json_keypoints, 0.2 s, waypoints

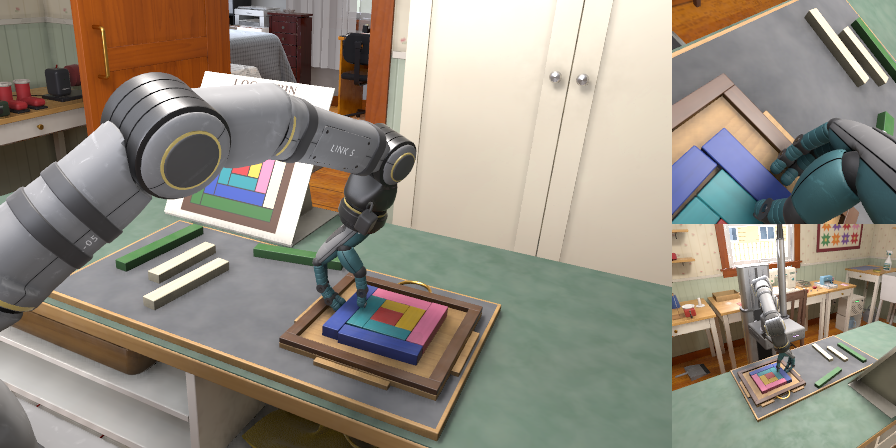R 491 -170 42, -2 -36 -93, 0 93 -36, 25, tips 12 19 105, 18 57 106, 3 56 105. Base. Camera -163 -468 466, 82 41 -39, 45 -89 4
{"arm": {"points": [494.1, -127.5, 153.9, 491.4, -191.1, 49.8, 491.2, -149.2, 33.8], "thumb": [12.4, 19.2, 104.8], "index": [18.1, 57.0, 105.9], "middle": [3.3, 56.2, 105.4]}, "base": [0.0, 0.0, 0.000]}

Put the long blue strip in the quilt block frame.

{"arm": {"points": [494.3, -119.1, 173.8, 491.6, -191.8, 73.1, 491.3, -132.0, 50.3], "thumb": [12.4, 11.0, 104.8], "index": [18.1, 67.4, 105.9], "middle": [3.3, 69.6, 105.4]}, "base": [0.1, 0.0, 0.000]}
